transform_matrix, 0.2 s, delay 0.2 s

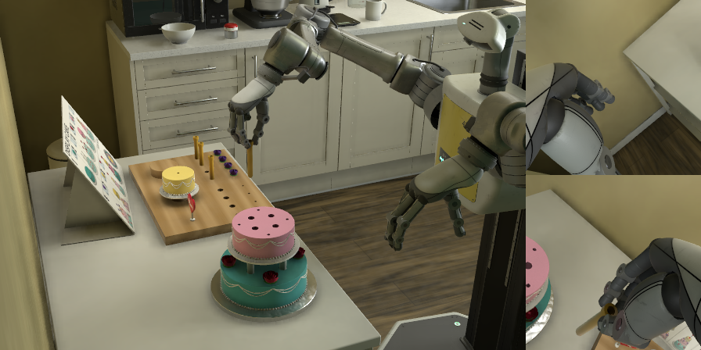R 655 -31 309, 0 0 -100, 97 26 0, 7, tips 17 39 134, 26 63 135, 6 61 135, -11 47 60. L 463 500 344, 0 0 -100, -100 0 0, 104, tips 9 10 133, 25 -112 135, 6 -113 135, -11 -113 131. Base. Camera 956 1390 947, -20 -87 -45, -97 23 -1
right matrix: -0.259 0.966 -0.003 0.655 0.966 0.259 -0.002 -0.031 -0.002 -0.003 -1.000 0.309; gripper: 0.007; thumb: 0.017 0.039 0.134; index: 0.026 0.063 0.135; middle: 0.006 0.061 0.135; ring: -0.011 0.047 0.060
left matrix: 0.000 -1.000 0.005 0.463 -1.000 0.000 0.000 0.500 0.000 -0.005 -1.000 0.344; gripper: 0.104; thumb: 0.009 0.010 0.133; index: 0.025 -0.112 0.135; middle: 0.006 -0.113 0.135; ring: -0.011 -0.113 0.131
base: 0.000 0.000 0.000

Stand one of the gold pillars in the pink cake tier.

right matrix: -0.298 0.955 0.002 0.643 0.955 0.298 -0.001 0.068 -0.001 0.002 -1.000 0.315; gripper: 0.000; thumb: 0.016 0.051 0.130; index: 0.024 0.054 0.132; middle: 0.006 0.057 0.133
left matrix: 0.000 -1.000 0.005 0.463 -1.000 0.000 -0.001 0.500 0.001 -0.005 -1.000 0.344
